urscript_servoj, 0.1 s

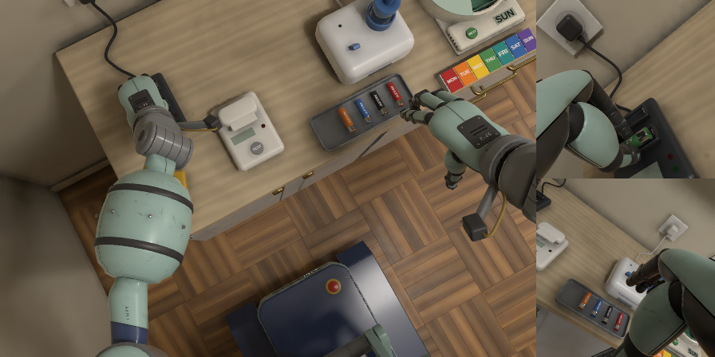R joints 58 57 -42 133 56 -100 58, 475 -236 234, 0 0 -100, 100 0 0, 96, tips 15 -12 123, 21 106 124, 4 106 125, -13 107 122. L joints 77 9 -93 45 45 -49 54, 783 99 45, 12 9 -99, -99 -1 -12, 3, tips 15 -33 125, 16 -57 125, 7 -45 62, -10 -43 55. Torso joints 441. Camera 459 36 930, 12 -7 -99, -47 -88 0
servoj([1.0186, 0.9875, -0.7319, 2.3281, 0.9753, -1.7390, 1.0178]) # right
rq_move(0) # right
set_thumb([0.015, -0.012, 0.123]) # right
set_index([0.021, 0.106, 0.124]) # right
set_middle([0.004, 0.106, 0.125]) # right
set_ring([-0.013, 0.107, 0.122]) # right
servoj([1.3499, 0.1649, -1.6164, 0.7912, 0.7808, -0.8589, 0.9510]) # left
rq_move(248) # left
set_thumb([0.015, -0.033, 0.125]) # left
set_index([0.016, -0.057, 0.125]) # left
set_middle([0.007, -0.045, 0.062]) # left
set_ring([-0.010, -0.043, 0.055]) # left
set_torso([0.441])

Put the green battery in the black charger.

servoj([1.3482, 0.1649, -1.6165, 0.7894, 0.7785, -0.8562, 0.9516]) # left
rq_move(246) # left
set_index([0.016, -0.058, 0.125]) # left
set_ring([-0.010, -0.043, 0.056]) # left
